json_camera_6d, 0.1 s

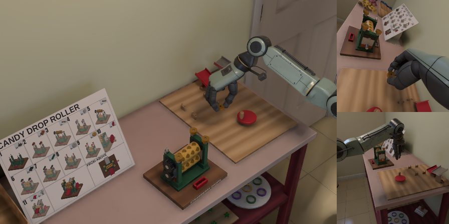R 193 -27 1881, 1 75 66, -99 11 -11, 14, tips 20 40 148, 32 75 150, 8 72 149, -13 51 68. Base. Camera 1358, 0 -75 -66
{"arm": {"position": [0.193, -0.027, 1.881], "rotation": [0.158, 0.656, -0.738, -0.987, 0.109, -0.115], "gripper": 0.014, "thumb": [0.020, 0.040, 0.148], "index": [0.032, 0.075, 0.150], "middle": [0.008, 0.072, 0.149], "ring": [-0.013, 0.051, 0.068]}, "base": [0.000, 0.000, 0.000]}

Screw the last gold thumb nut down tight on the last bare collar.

{"arm": {"position": [0.162, -0.017, 1.838], "rotation": [0.331, 0.620, -0.711, -0.944, 0.221, -0.247], "gripper": 0.000, "thumb": [0.024, 0.077, 0.132], "index": [0.027, 0.051, 0.140], "middle": [0.007, 0.055, 0.141], "ring": [-0.013, 0.052, 0.068]}, "base": [0.000, 0.000, 0.000]}
